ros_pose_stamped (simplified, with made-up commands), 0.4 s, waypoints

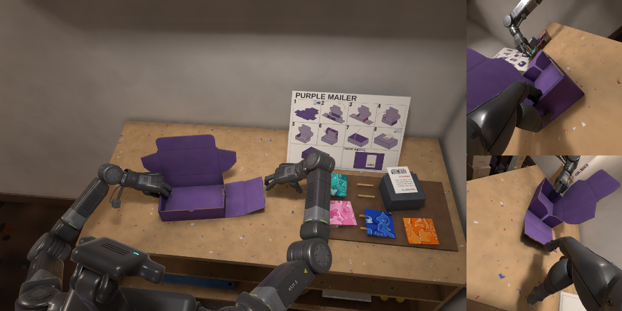R 603 -331 72, 17 -1 -98, 8 100 0, 96, tips 15 -12 123, 24 106 124, 6 106 125, -10 40 66, -22 39 60. L 553 114 40, 20 -18 -96, -10 97 -20, 5, tips 15 -38 123, 23 -58 124, 6 -57 124, -10 -43 56, -22 -42 50. Base. Camera -199 -300 1241, 62 11 -77, 12 -99 -5
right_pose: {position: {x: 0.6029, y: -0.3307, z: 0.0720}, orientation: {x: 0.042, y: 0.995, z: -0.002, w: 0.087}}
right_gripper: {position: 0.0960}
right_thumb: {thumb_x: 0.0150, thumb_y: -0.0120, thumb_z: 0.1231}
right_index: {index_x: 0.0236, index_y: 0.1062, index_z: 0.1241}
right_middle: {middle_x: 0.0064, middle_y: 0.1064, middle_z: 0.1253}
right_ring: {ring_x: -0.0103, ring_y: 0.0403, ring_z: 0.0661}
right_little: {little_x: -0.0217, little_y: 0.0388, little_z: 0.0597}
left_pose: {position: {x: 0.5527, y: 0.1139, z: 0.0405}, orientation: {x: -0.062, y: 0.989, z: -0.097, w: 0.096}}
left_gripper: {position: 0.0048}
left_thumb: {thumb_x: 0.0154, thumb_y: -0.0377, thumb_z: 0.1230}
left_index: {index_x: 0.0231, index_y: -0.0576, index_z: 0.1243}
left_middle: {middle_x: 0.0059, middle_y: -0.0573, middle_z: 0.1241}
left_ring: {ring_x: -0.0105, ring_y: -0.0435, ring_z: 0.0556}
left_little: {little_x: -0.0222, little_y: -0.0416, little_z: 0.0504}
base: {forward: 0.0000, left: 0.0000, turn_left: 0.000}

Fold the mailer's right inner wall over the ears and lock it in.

right_pose: {position: {x: 0.6031, y: -0.3293, z: 0.0238}, orientation: {x: 0.042, y: 0.995, z: -0.004, w: 0.086}}
right_thumb: {thumb_x: 0.0150, thumb_y: -0.0121, thumb_z: 0.1233}
right_index: {index_x: 0.0236, index_y: 0.1063, index_z: 0.1241}
right_middle: {middle_x: 0.0064, middle_y: 0.1065, middle_z: 0.1253}
right_ring: {ring_x: -0.0103, ring_y: 0.0404, ring_z: 0.0661}
right_little: {little_x: -0.0215, little_y: 0.0388, little_z: 0.0596}
left_pose: {position: {x: 0.5500, y: 0.1154, z: 0.0199}, orientation: {x: -0.063, y: 0.991, z: -0.092, w: 0.080}}
left_gripper: {position: 0.0000}
left_thumb: {thumb_x: 0.0171, thumb_y: -0.0507, thumb_z: 0.1186}
left_index: {index_x: 0.0222, index_y: -0.0520, index_z: 0.1225}
left_middle: {middle_x: 0.0056, middle_y: -0.0521, middle_z: 0.1220}
left_ring: {ring_x: -0.0106, ring_y: -0.0429, ring_z: 0.0557}
left_little: {little_x: -0.0218, little_y: -0.0416, little_z: 0.0504}
